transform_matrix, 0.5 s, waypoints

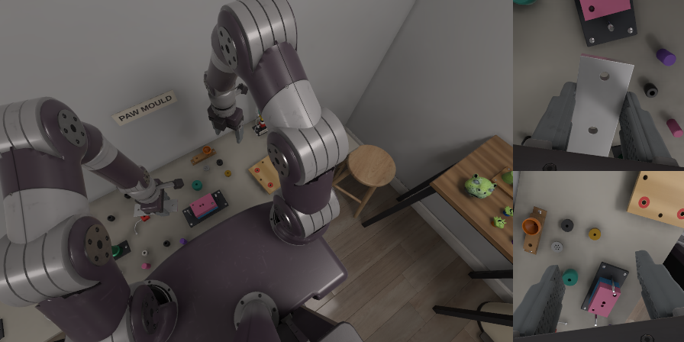R 423 -192 262, 0 0 -100, -84 -54 0, 70. L 358 110 146, 0 1 -100, -91 41 0, 43. Base. Camera -4 -33 889, 37 -23 -90, -53 -85 0
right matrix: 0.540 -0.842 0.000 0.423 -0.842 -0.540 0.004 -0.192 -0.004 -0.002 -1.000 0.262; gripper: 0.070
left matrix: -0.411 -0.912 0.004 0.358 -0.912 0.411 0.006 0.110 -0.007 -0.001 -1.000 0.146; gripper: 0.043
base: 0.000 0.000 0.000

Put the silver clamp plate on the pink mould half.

left matrix: 0.007 -1.000 0.009 0.368 -1.000 -0.007 -0.002 -0.026 0.002 -0.009 -1.000 0.115; gripper: 0.033
